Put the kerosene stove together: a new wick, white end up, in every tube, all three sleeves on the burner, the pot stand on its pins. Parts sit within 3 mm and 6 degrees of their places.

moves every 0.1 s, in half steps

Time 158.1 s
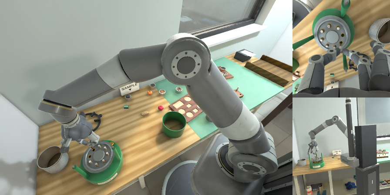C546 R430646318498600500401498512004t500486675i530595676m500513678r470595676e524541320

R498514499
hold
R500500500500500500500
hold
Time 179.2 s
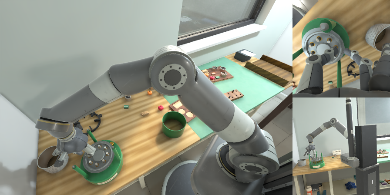C546 R423656310494600501402494517016t500479676i530622659m500519678r470622659e517547318

hold
hold
hold
R499494502t500499501
R499482502
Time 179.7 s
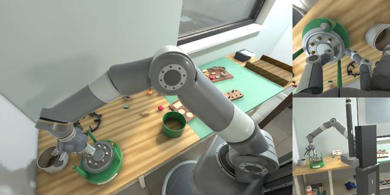C546 R423656310495600501402495517017t500479676i530623658m500519678r470623658e517547318

R499474502
R500476500
R500488500i500501499r500501499
R500496500
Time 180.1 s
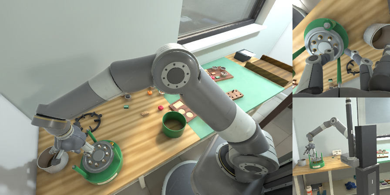C546 R423652310494600501402494517017t500478676i530624657m500519678r470624657e518546317

hold
hold
hold
R502482501t500496500m500505500
R504462506t500488500m500513500
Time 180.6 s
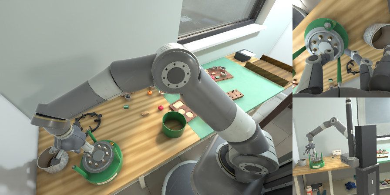C546 R423650310494600501402494517019t500478676i530624657m500520678r470624657e519545317

R511442523t500480500m500520500
R520434545t500475500m500525500
R531440569t500479499m500520500
R540452582
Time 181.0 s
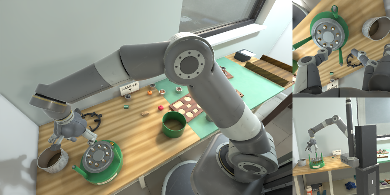C546 R427637319494600501402494517067t500455676i530624657m500545678r470624657e526539319

R545466589t500493500
R549476591501498498500t500497500
R554484591501496498500
R555488592499496497500e540486533
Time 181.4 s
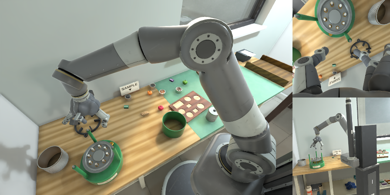C546 R438631339494600501401494515078t500448676i530624657m500550678r470624657e536534324

R558494591499496497500
R562498588501494498500
R564498583501494498500
R568498580501494498500
